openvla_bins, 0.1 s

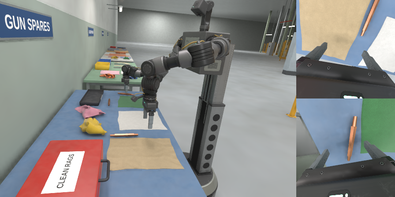R -221 -88 1799, -7 95 32, 22 32 -92, 110. L -3 120 965, -7 95 32, -22 -32 92, 110. Base. Camera 1351, 7 -95 -32

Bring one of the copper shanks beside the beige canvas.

128 129 126 128 133 130 225 128 128 128 128 128 128 255 128 128 128
